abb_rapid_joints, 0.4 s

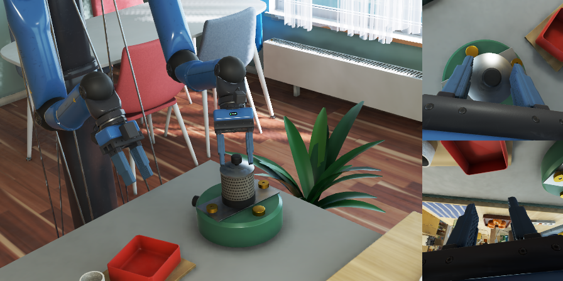R joints 7 3 123 0 -87 -19, 549 -272 216, 61 -7 -79, -14 97 -20, 46. L joints -20 23 88 16 -76 156, 638 -46 189, 45 -44 -78, -70 -71 0, 56. Torso joints 757. Base. Camera 1571 -999 912, -65 61 -45, 71 70 -7
T_ROB_R: MoveAbsJ [6.9,2.5,122.5,0.0,-87.0,-19.1], vmax, fine, tool0;
T_ROB_R: g_MoveTo 46.1;
T_ROB_L: MoveAbsJ [-19.6,23.4,87.9,15.8,-75.9,155.8], vmax, fine, tool0;
T_ROB_L: g_MoveTo 56.0;
Set_torso [756.6];
Set_base [0.0,0.0,0.0];

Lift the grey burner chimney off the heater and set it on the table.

T_ROB_R: MoveAbsJ [6.9,2.5,122.4,0.0,-86.8,-19.1], vmax, fine, tool0;
T_ROB_L: MoveAbsJ [-19.6,23.4,87.9,15.8,-75.8,155.8], vmax, fine, tool0;
T_ROB_L: g_MoveTo 7.4;
